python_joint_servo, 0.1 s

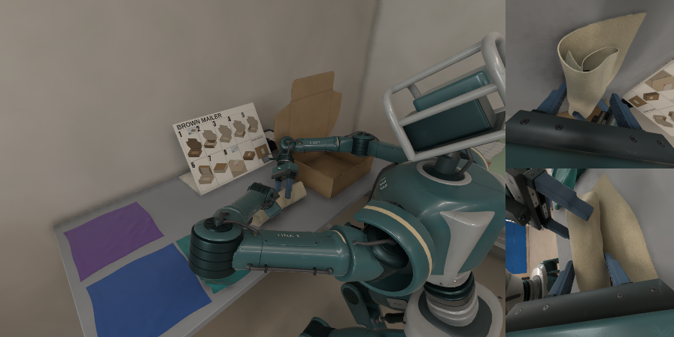R joints 81 17 -83 68 -51 81 -31, 456 43 36, -48 59 -65, 80 -1 -59, 53. L joints 114 57 -125 124 -94 27 -33, 449 115 41, 38 -59 -71, 88 -1 47, 77. Torso joints 267. Base. Camera -53 629 624, 65 -56 -52, -66 -75 -2
right.servo_j([1.407, 0.289, -1.455, 1.180, -0.893, 1.422, -0.537])
right.gripper.move(0.053)
left.servo_j([1.992, 0.997, -2.182, 2.160, -1.644, 0.465, -0.569])
left.gripper.move(0.077)
torso.move(0.267)
base.move(0.000, 0.000, 0.000)

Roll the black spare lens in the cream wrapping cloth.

right.servo_j([1.407, 0.290, -1.455, 1.180, -0.892, 1.422, -0.538])
right.gripper.move(0.049)
left.servo_j([1.992, 1.000, -2.183, 2.166, -1.651, 0.466, -0.563])
left.gripper.move(0.073)
